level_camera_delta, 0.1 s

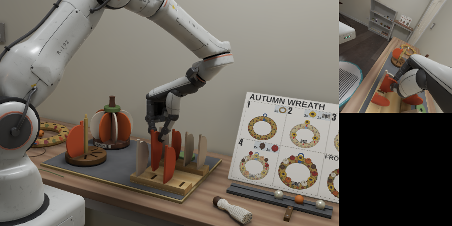R -13 405 1173, -11 98 -15, -87 -2 50, 0, tips 21 56 176, 23 77 178, 9 62 92, -14 58 82, -30 58 74. Base. Camera 1365, 1 27 96, 100 -5 0

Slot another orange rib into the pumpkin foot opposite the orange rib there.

R496467529502498492500t502514495i503486494m500501497r500502498l500500499 B500500500
